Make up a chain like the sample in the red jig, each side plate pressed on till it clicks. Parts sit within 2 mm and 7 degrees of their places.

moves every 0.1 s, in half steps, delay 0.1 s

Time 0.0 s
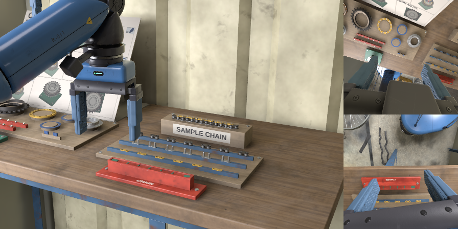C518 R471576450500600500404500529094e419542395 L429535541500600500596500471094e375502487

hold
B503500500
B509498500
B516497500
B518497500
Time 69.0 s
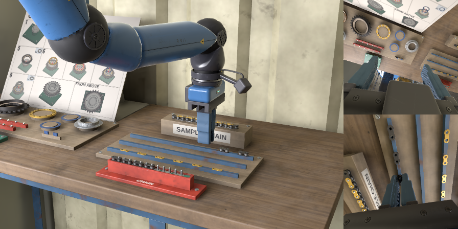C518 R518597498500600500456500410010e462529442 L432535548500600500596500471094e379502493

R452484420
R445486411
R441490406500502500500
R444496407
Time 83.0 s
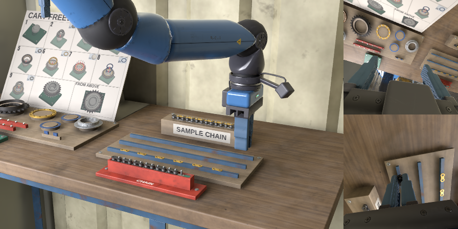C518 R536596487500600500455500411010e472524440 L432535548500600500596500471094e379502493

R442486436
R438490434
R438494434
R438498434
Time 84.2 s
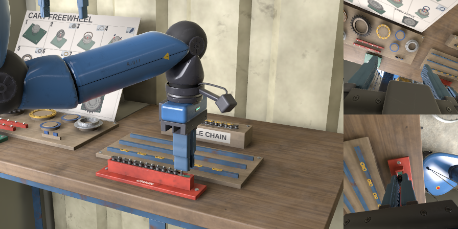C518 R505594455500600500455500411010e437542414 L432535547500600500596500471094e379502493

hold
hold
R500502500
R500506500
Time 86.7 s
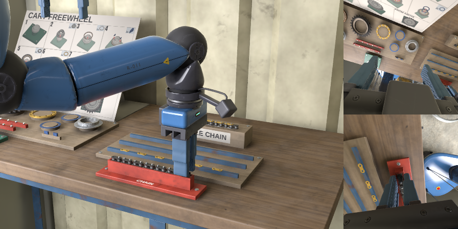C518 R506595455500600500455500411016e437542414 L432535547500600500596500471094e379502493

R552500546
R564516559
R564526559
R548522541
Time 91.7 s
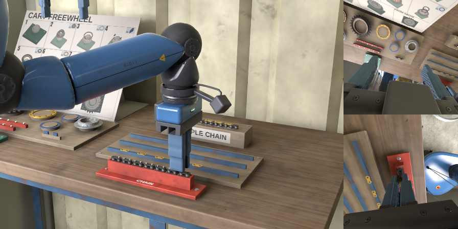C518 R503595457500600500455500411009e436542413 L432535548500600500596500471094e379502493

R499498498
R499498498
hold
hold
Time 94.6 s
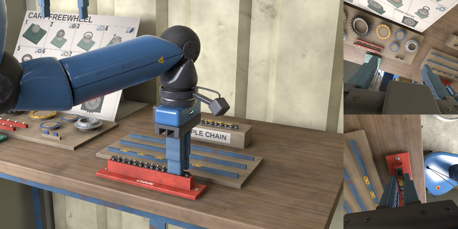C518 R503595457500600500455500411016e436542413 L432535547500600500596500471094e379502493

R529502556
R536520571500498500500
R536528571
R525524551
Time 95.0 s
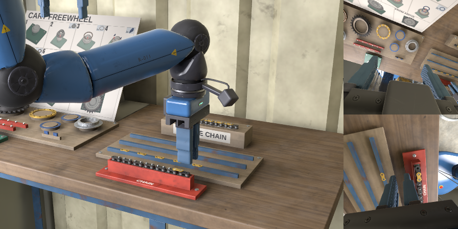C518 R508595467500600500456500410016e444540420 L432535547500600500596500471094e379502493

R514514527
R506506511
hold
hold
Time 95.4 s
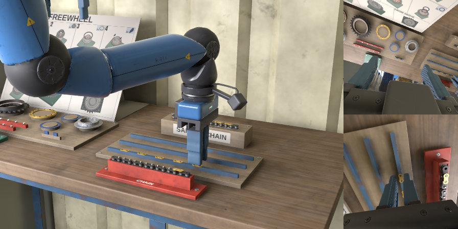C518 R513599475500600500456500410016e450538425 L432535548500600500596500471094e379502493

hold
R500510500
R500516500500502500500
R499512498
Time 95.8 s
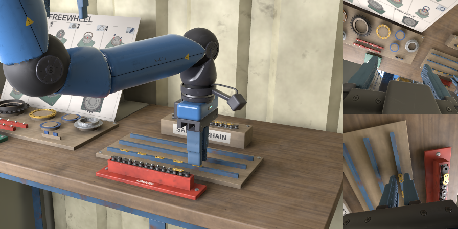C518 R512600475500600500456500410016e450538425 L432535547500600500596500471094e379502493

R499506498
R499502498
hold
R500500500500500500492
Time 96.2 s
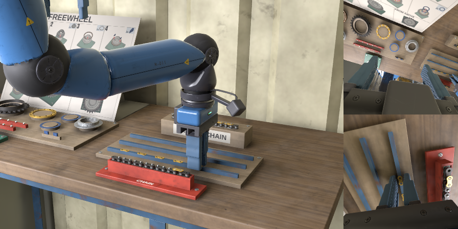C518 R512602475500600500455500411016e449538425 L432535547500600500596500471094e379502493

hold
hold
R500498500
hold
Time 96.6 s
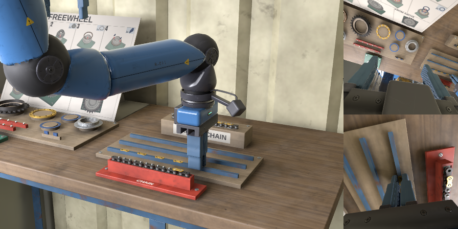C518 R512602475500600500455500411009e450538425 L432535548500600500596500471094e379502493

hold
R500500500500500500497
R500500500500500500505
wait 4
R499486498
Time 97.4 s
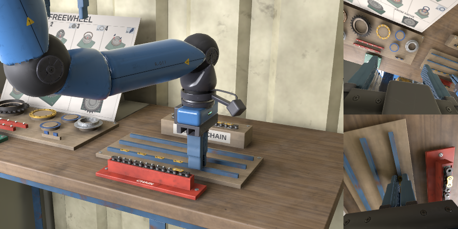C518 R512602475500600500455500411009e450538425 L432535547500600500596500471094e379502493

R496472495
R476466476
R452468452
R440478437
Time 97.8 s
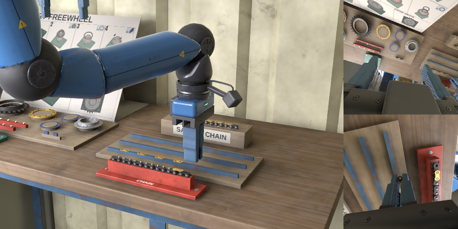C518 R509596471501600500455500410009e447539423 L432535548500600500596500471094e379502493

R440490437
R457500455
R476504476
R491504492
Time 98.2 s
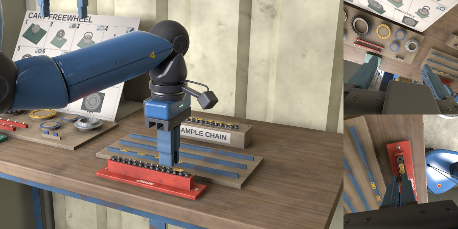C518 R498594460501600500455500411009e434542413 L432535547500600500596500471094e379502493

hold
hold
R499500498
hold
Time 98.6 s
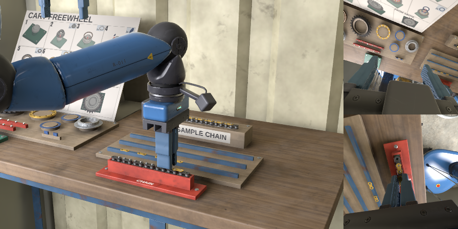C518 R497595460500600500455500411009e433542412 L432535548500600500596500471094e379502493

R499502498
R500506500
R500506500
R500506500
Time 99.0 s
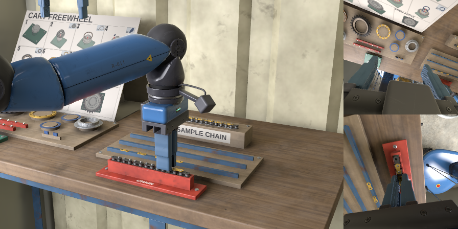C518 R497596459500600500455500411009e433542412 L432535547500600500596500471094e379502493

hold
hold
R500500500500500500510
R500500500500500500507
hold
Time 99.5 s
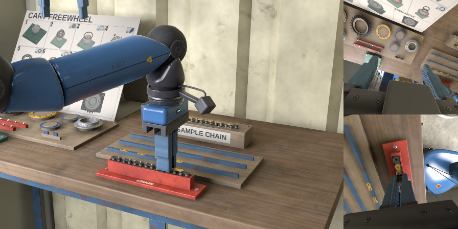C518 R497596459500600500455500411009e433542412 L432535547500600500596500471094e379502493

hold
hold
R500500500
hold
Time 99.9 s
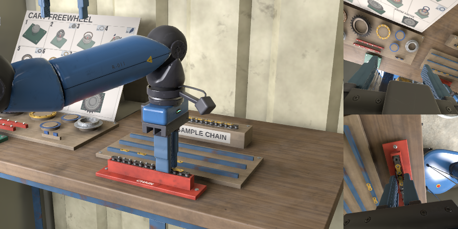C518 R497596459500600500455500411016e433542412 L432535548500600500596500471094e379502493

hold
R500486500
R501474504
R508484532
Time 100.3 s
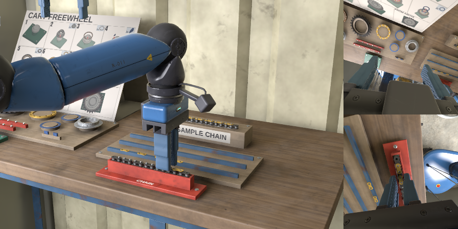C518 R497594460500600500455500411016e433542412 L432535547500600500596500471094e379502493

R516504562
R521520578
R522528579
R515524557
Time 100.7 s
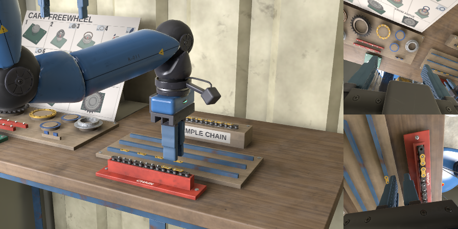C518 R501596473500600500455500410016e440541418 L432535547500600500596500471094e379502493

R506514531
R501506512
hold
hold
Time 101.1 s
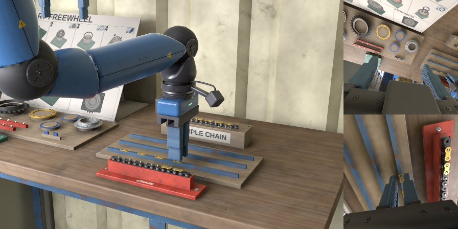C518 R503599480500600500455500411016e445539424 L432535548500600500596500471094e379502493

hold
R500510500
R500516500
R500512500
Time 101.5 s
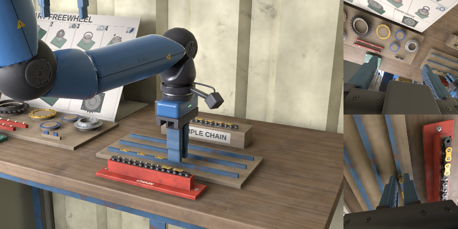C518 R502601480500600500455500411016e445539424 L432535547500600500596500471094e379502493

R499506498
R499502498
hold
R500498500500500500492
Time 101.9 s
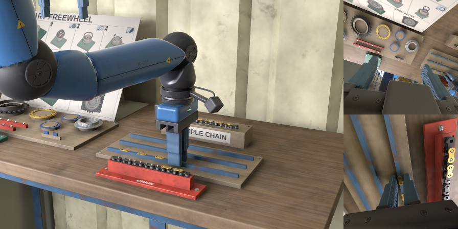C518 R502602479500600500455500411016e445539424 L432535547500600500596500471094e379502493

hold
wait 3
R500500500500500500497
R500500500500500500505
hold
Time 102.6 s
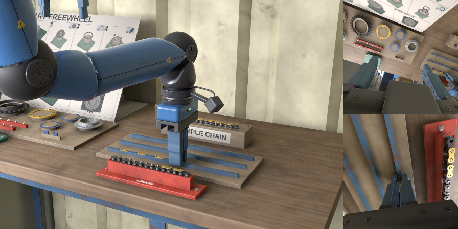C518 R502602480500600500455500411009e445539424 L432535547500600500596500471094e379502493

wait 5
R500486500
R498472494
R482466471
R465468446
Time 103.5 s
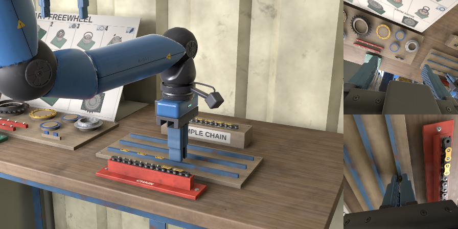C518 R502599479500600500455500411009e444539424 L432535548500600500596500471094e379502493

R455480431
R457490429
R467500449
R483504472
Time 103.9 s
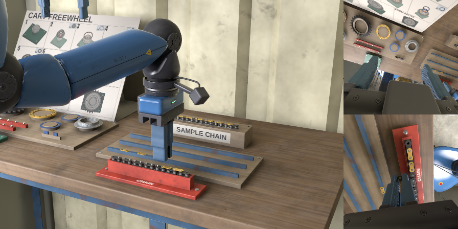C518 R494594466501600500455501410009e434542413 L432535547500600500596500471094e379502493

R494504489
hold
hold
hold
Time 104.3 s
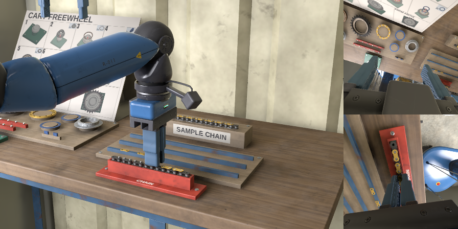C518 R491595462500600500455500411009e431542410 L432535548500600500596500471094e379502493

R499502498
R499506498
R500506500
R500506500
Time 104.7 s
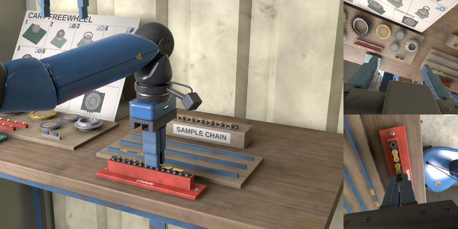C518 R491596462500600500455500411009e431542410 L432535547500600500596500471094e379502493

hold
hold
R500500500500500500510
R500500500500500500507
hold
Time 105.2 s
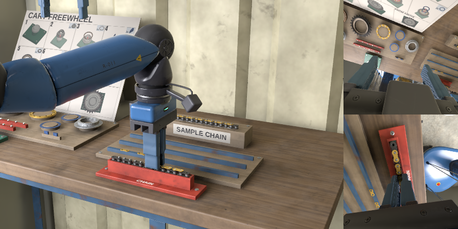C518 R491596462500600500455500411009e431542410 L432535547500600500596500471094e379502493

hold
hold
hold
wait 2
R499486498
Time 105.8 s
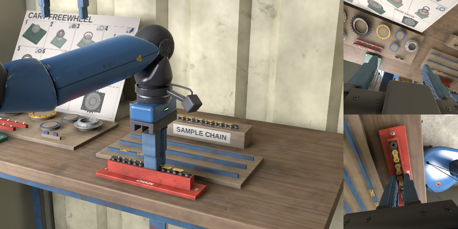C518 R491596462500600500455500411016e431542410 L432535548500600500596500471094e379502493

R499476506
R501486537
R503502569
R504518586
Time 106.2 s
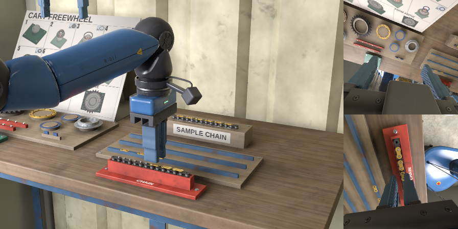C518 R491593466501600500455500411016e432542412 L432535547500600500596500471094e379502493

R505528587
R504524563
R500516533
R499508511
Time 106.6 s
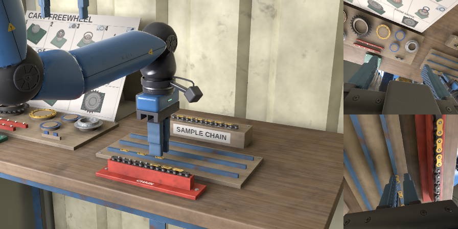C518 R493598483500600499455499411016e440540422 L432535548500600500596500471094e379502493

hold
hold
R500498500
hold
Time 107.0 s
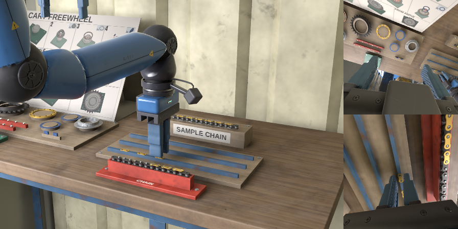C518 R492599484500600500455500411016e441540423 L432535547500600500596500471094e379502493

hold
R501500502
hold
hold
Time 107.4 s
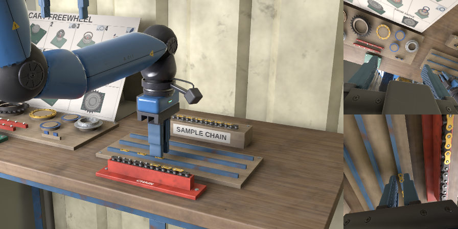C518 R493599485500600500455500411016e441540423 L432535548500600500596500471094e379502493

hold
R500506500500498500500
R500514500
R500512500
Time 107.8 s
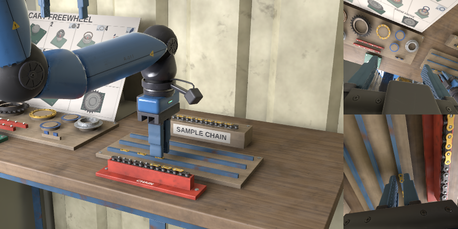C518 R493600485500600500456500410016e441540423 L432535547500600500596500471094e379502493

R500506500
hold
hold
R500500500500500500492
hold
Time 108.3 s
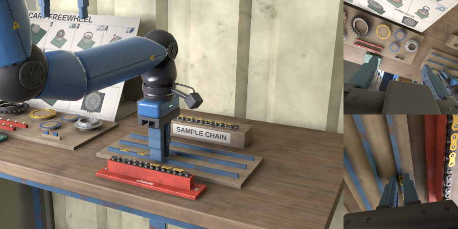C518 R493602485500600500456500410016e441540424 L432535547500600500596500471094e379502493

hold
hold
hold
hold
R500500500502500499497
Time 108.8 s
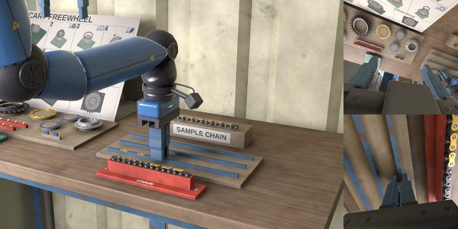C518 R493602485500600500456500410009e441540424 L432535547500600500596500471094e379502493

hold
hold
R500486500
R499472496
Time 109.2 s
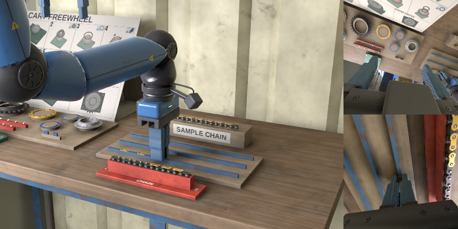C518 R493602485501600500456500410009e441540423 L432535547500600500596500471094e379502493

R490466467
R479468438
R472480423
R472490423
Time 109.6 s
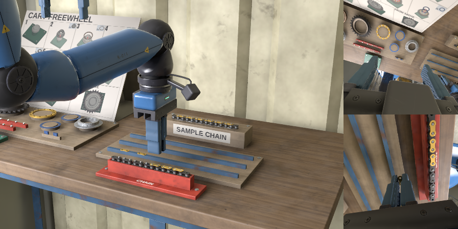C518 R491595478501600500456501410009e437541418 L432535548500600500596500471094e379502493

R478500443498502501500
R488504469
R496504488
hold
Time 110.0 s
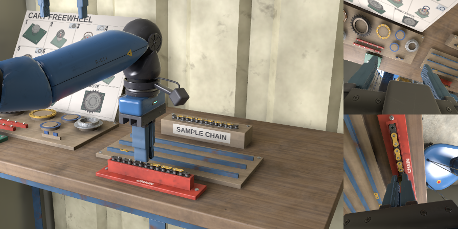C518 R486594466501600500455501411009e429542409 L432535547500600500596500471094e379502493

hold
hold
hold
hold
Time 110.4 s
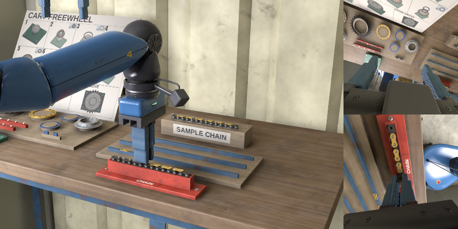C518 R486595465500600500455500411009e429542409 L432535548500600500596500471094e379502493

R499500498
R500500497
hold
hold
